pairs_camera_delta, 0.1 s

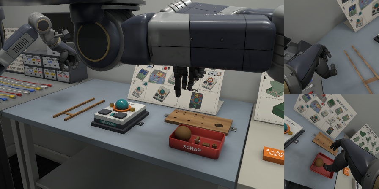R 122 -17 696, -1 95 32, 48 -28 83, 65, tips 15 7 124, 24 86 125, 6 87 126, -10 41 66, -21 39 60. L -316 -101 1019, 0 95 32, -48 28 -83, 14, tips 17 -26 107, 17 -67 108, 6 -44 74, -10 -40 66, -22 -39 60. Base. Camera 382, 0 -95 -32

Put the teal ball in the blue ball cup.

R: position x=+26 y=+18 z=-15 rotation rx=-0.2 ry=+0.1 rz=-0.1 grip=-1 thumb thumb_x=+0 thumb_y=+0 thumb_z=+0 index index_x=+0 index_y=+0 index_z=+0 middle middle_x=+0 middle_y=+0 middle_z=+0 ring ring_x=+0 ring_y=+0 ring_z=-1 little little_x=+0 little_y=+0 little_z=+0 | L: position x=+0 y=-1 z=+0 grip=+1 thumb thumb_x=+0 thumb_y=+0 thumb_z=+0 index index_x=+0 index_y=+1 index_z=+0 middle middle_x=+0 middle_y=+0 middle_z=+0 ring ring_x=+0 ring_y=+0 ring_z=+0 little little_x=+0 little_y=+0 little_z=+0 | base forward=+0 left=+0 turn_left=+0.0
